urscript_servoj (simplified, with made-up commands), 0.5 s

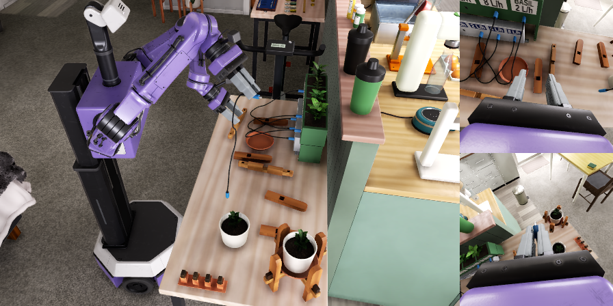R joints 151 40 71 67 42 119 6, 562 -379 533, 65 -41 -64, -53 -85 0, 11. L joints 121 22 76 112 46 79 62, 524 -35 188, 71 -19 -68, -25 -97 1, 42. Torso joints 691. Base. Camera 519 -1217 1086, -2 73 -68, 100 1 -1
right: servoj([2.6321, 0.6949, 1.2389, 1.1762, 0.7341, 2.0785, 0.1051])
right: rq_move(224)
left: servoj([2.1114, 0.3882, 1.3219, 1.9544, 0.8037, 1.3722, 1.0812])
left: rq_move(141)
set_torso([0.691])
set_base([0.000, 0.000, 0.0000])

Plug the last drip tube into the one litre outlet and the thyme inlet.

right: servoj([2.6320, 0.6947, 1.2389, 1.1754, 0.7342, 2.0785, 0.1046])
right: rq_move(255)
set_base([0.000, 0.000, 0.0003])
